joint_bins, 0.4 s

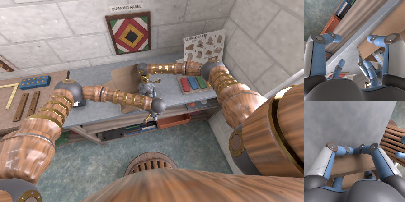R joints 29 66 -106 82 77 -82 -86, 622 -108 833, -23 -6 -97, -78 61 14, 17, tips 0 -16 171, 13 -3 170, 1 20 171, -17 1 170. L joints 10 66 -115 111 34 -88 23, 507 -111 884, 44 1 -90, -1 100 0, 110, tips 0 65 179, 64 0 178, 0 -65 179, -72 -2 180. Torso joints 465. Base. Camera 99 -16 1693, 49 -11 -86, -22 -97 0

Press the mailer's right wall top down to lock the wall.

129 128 128 127 128 128 127 32 129 126 129 130 125 129 125 130 129 127 131 129 128 128 128 128 128 128 128 144 128 128 128 128 128 128 128 128 128 133 130 126 128 128 128 128
